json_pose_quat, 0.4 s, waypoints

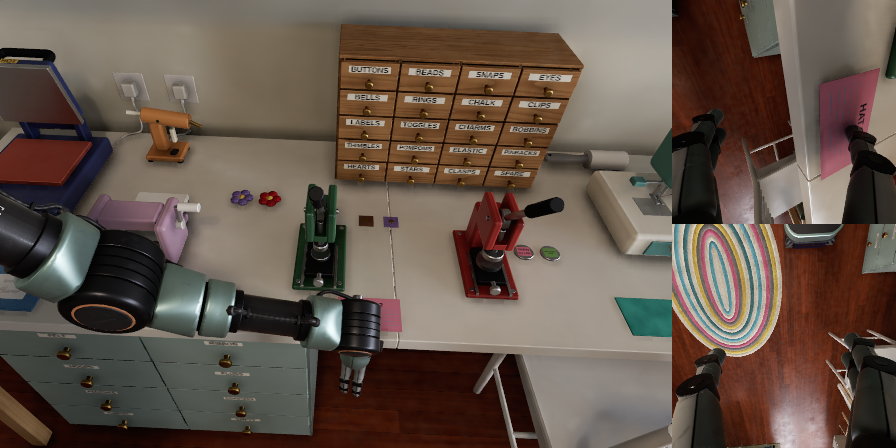R 657 -237 322, 0 0 -100, 0 100 0, 126, tips 0 -75 146, 12 74 147, -12 74 147. L 556 405 -15, 8 37 -93, 20 90 38, 126, tips 0 77 144, 12 -74 147, -12 -74 147. Camera 505 -22 749, -1 71 -71, 100 4 3
{"right": {"position": [0.657, -0.237, 0.322], "rotation": [0.001, 0.000, -1.000, 0.001], "gripper": 0.126, "thumb": [0.000, -0.075, 0.146], "index": [0.012, 0.074, 0.147], "middle": [-0.012, 0.074, 0.147]}, "left": {"position": [0.556, 0.405, -0.015], "rotation": [0.020, 0.108, 0.975, 0.192], "gripper": 0.126, "thumb": [0.000, 0.077, 0.144], "index": [0.012, -0.074, 0.147], "middle": [-0.012, -0.074, 0.147]}}

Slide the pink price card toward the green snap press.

{"left": {"position": [0.513, 0.406, -0.017], "rotation": [0.019, 0.108, 0.976, 0.189], "thumb": [0.000, 0.073, 0.146]}}
